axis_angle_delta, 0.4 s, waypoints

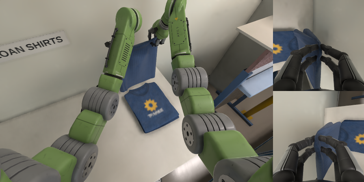R 781 -100 403, 43 22 -88, -78 -40 -48, 2, tips 18 -11 145, 18 7 143, -18 9 144, -18 -10 145. L 688 84 403, 43 23 -88, 78 40 48, 1, tips 19 10 145, 18 -7 144, -18 -8 144, -18 9 145. Base. Head 0 56. Camera 108 -1 872, 56 0 -83, 0 -100 0

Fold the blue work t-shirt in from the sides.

right position: 2.6 0.7 -2.8; rotation: 0.47 -0.88 0.06 1.2; gripper: 0.0; thumb: 0.1 2.2 -1.1; index: 0.0 -2.6 -1.6; middle: 0.0 -3.0 -1.8; ring: 0.0 3.2 -2.0
left position: 2.3 0.7 -2.8; rotation: 0.01 -1.00 0.04 1.1; gripper: 0.0; thumb: -0.1 -2.2 -1.2; index: 0.0 2.9 -1.8; middle: 0.0 2.9 -1.9; ring: 0.0 -3.1 -1.8
base: 0.0 0.0 0.0
head: -0.1 0.0
